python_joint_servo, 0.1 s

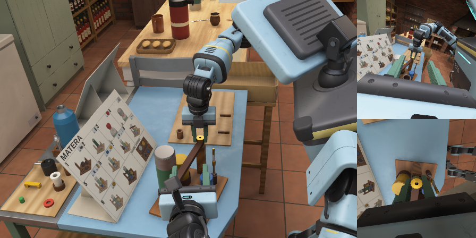R joints 136 25 -113 104 -73 73 154, 470 -95 179, 0 -1 -100, -99 -15 0, 26. L joints 43 51 17 117 -49 75 -36, 407 281 384, 20 -98 -7, -98 -21 5, 57. Torso joints 430. Base. Camera 254 812 909, 25 -78 -57, -96 -25 -8
right.servo_j([2.371, 0.431, -1.976, 1.807, -1.279, 1.279, 2.680])
right.gripper.move(0.026)
left.servo_j([0.745, 0.892, 0.303, 2.036, -0.863, 1.312, -0.626])
left.gripper.move(0.057)
torso.move(0.430)
base.move(0.000, 0.000, 0.000)

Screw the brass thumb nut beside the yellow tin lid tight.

right.servo_j([2.372, 0.432, -1.976, 1.808, -1.279, 1.282, 2.674])
right.gripper.move(0.037)
